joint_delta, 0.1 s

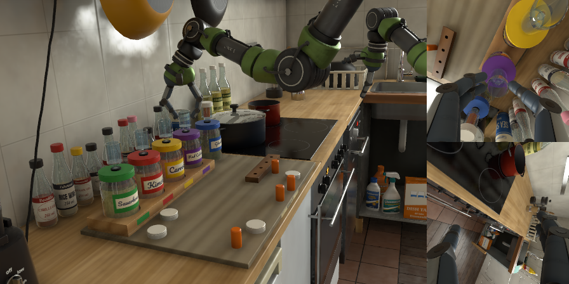R joints 38 -21 142 0 -111 -2, 351 -423 230, 61 -44 -65, 53 -38 76, 126, tips 0 -75 146, 12 74 147, -12 74 147. L joints -9 28 83 -24 -82 -140, 670 173 198, -3 -3 -100, 83 56 -4, 36, tips 0 26 144, 12 -26 146, -12 -28 146. Torso joints 816. Base. Camera -113 1100 460, 57 -77 -28, -81 -58 -6

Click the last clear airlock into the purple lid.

Ri500500500m500500500 L500511525502467485509t500505501i500496500m500497500
